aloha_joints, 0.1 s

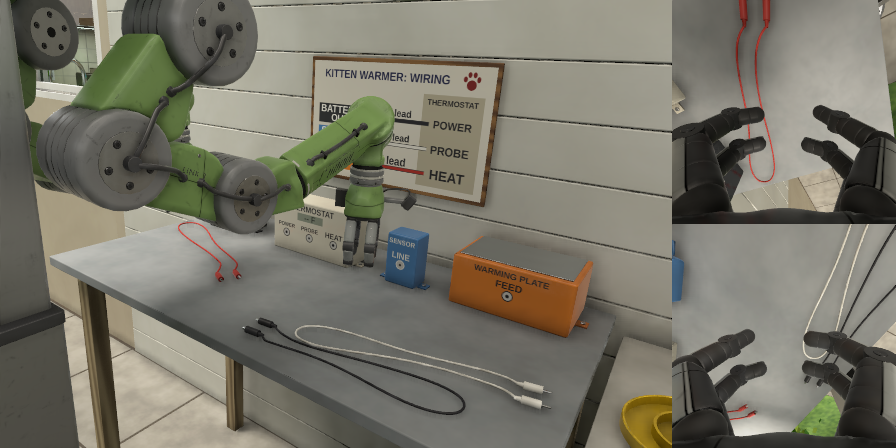R joints 5 -40 96 54 124 143 -88, 430 -226 123, 0 1 -100, -89 -46 0, 50, tips 18 -38 140, 18 28 131, -18 28 131, -18 -28 131. L joints 14 -34 83 69 80 -165 37, 416 265 135, 2 -7 -100, -90 44 -4, 50, tips 18 38 140, 18 -28 131, -18 -28 131, -18 28 131. Torso joints 729. Base. Camera -308 -681 466, 78 55 -30, 58 -81 5
[0.251, -0.598, 1.454, 1.211, 1.395, -2.882, 0.649, 0.39, 0.018, 0.038, 0.140, 0.018, -0.028, 0.131, -0.018, -0.028, 0.131, -0.018, 0.028, 0.131, 0.085, -0.701, 1.681, 0.945, 2.171, 2.490, -1.533, 0.40, 0.018, -0.038, 0.140, 0.018, 0.028, 0.131, -0.018, 0.028, 0.131, -0.018, -0.028, 0.131, 0.729, 0.000, 0.000, 0.000]

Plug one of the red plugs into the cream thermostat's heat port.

[0.207, -0.575, 1.453, 1.160, 1.416, -2.890, 0.287, 0.30, 0.018, 0.028, 0.131, 0.018, -0.025, 0.130, -0.018, -0.025, 0.130, -0.018, 0.025, 0.130, 0.162, -0.714, 1.684, 0.933, 2.201, 2.441, -1.934, 0.30, 0.018, -0.028, 0.131, 0.018, 0.025, 0.131, -0.018, 0.025, 0.131, -0.018, -0.025, 0.131, 0.729, 0.000, 0.000, 0.000]
